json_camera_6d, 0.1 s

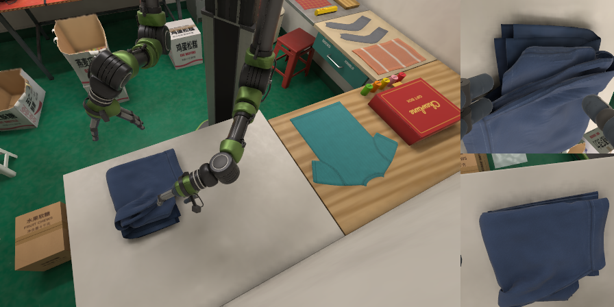R -378 -78 729, -5 50 87, 91 -33 25, 126, tips 0 -75 146, 12 74 147, -12 74 147. L -191 158 731, -54 50 67, -76 4 -64, 76, tips 0 48 145, 12 -45 147, -12 -46 147. Base. Camera 865, 5 -50 -87
{"right": {"position": [-0.378, -0.078, 0.729], "rotation": [-0.409, -0.802, 0.436, 0.911, -0.331, 0.246], "gripper": 0.126, "thumb": [0.000, -0.075, 0.146], "index": [0.012, 0.074, 0.147], "middle": [-0.012, 0.074, 0.147]}, "left": {"position": [-0.191, 0.158, 0.731], "rotation": [0.350, 0.863, -0.364, -0.765, 0.039, -0.643], "gripper": 0.076, "thumb": [0.000, 0.048, 0.145], "index": [0.012, -0.045, 0.147], "middle": [-0.012, -0.046, 0.147]}, "base": [0.000, 0.000, 0.000]}

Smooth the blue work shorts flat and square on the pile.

{"right": {"position": [-0.379, -0.077, 0.729], "rotation": [-0.409, -0.801, 0.436, 0.911, -0.331, 0.245], "gripper": 0.126, "thumb": [0.000, -0.075, 0.146], "index": [0.012, 0.074, 0.147], "middle": [-0.012, 0.074, 0.147]}, "left": {"position": [-0.191, 0.160, 0.755], "rotation": [0.342, 0.867, -0.362, -0.721, -0.005, -0.693], "gripper": 0.067, "thumb": [0.000, 0.043, 0.145], "index": [0.012, -0.040, 0.147], "middle": [-0.012, -0.041, 0.147]}, "base": [0.000, 0.000, 0.000]}
